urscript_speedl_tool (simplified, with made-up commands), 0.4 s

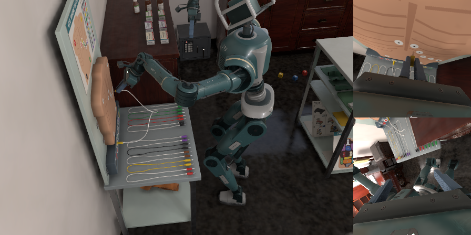R 43 851 1585, -10 80 -59, 3 59 80, 110. L -322 942 1237, -69 73 -6, -10 -1 99, 11. Base. Camera 2028, -3 68 73, 100 4 0

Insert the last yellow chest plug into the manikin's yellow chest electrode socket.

right: speedl(in_tool([0.000, 0.000, 0.000, 0.00, 0.00, 0.00]), a=5)
right: rq_move(0)
left: speedl(in_tool([0.011, 0.000, 0.014, 0.00, 0.00, 0.00]), a=5)
left: rq_move(255)
set_base([0.000, 0.000, 0.000])
